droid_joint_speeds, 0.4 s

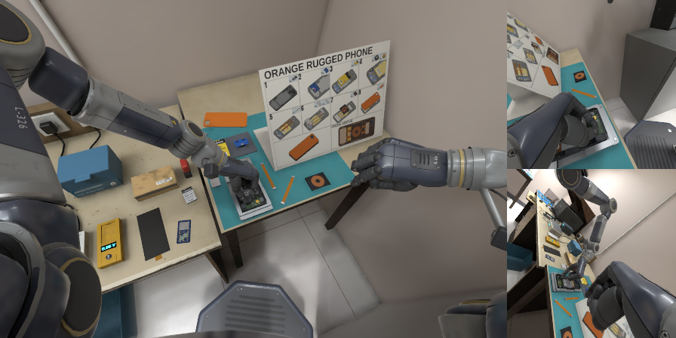R joints 92 69 -81 120 124 -66 -64, 350 -172 222, 23 40 -89, 11 90 43, 0, tips 21 44 80, 17 48 124, 6 43 74, -10 40 66, -22 39 60. L joints 27 105 -143 97 12 24 105, 379 51 40, -39 -17 -90, -48 88 4, 0, tips 14 -40 124, 17 -52 125, 6 -45 62, -10 -43 55, -22 -42 51. Torso joints 554. Base. Head 6 56. Camera 104 7 603, 55 6 -83, 11 -99 0

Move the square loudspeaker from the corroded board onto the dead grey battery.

[0.00, 0.00, 0.00, 0.00, 0.00, 0.00, 0.00, 1.00, 0.000, 0.000, 0.000, 0.000, 0.000, 0.000, 0.000, 0.000, 0.000, 0.000, 0.000, 0.000, 0.000, 0.000, 0.000, 0.10, -0.10, 0.11, -0.23, -0.34, 0.12, 0.34, 1.00, 0.000, 0.000, 0.000, 0.000, 0.000, 0.000, 0.000, 0.000, 0.000, 0.000, 0.000, 0.000, 0.000, 0.000, 0.000, -0.001, 0.000, 0.000, 0.000, 0.00, 0.00]
